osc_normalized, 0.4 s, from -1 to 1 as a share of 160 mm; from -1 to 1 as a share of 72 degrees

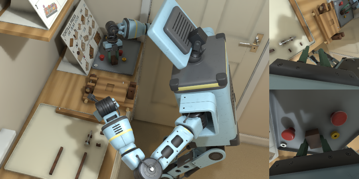R 535 -349 27, -14 20 -97, -84 -55 1, 39. L 449 230 192, 7 -57 -82, -65 -65 39, 34. Base. Camera 266 1234 1380, 5 -71 -71, -98 -17 10

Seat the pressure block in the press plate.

[0.001, 0.000, 0.030, 0.001, -0.003, 0.000, 0.47, 0.000, 0.000, 0.000, 0.000, 0.000, 0.000, 0.39, 0.000, 0.000, 0.000]
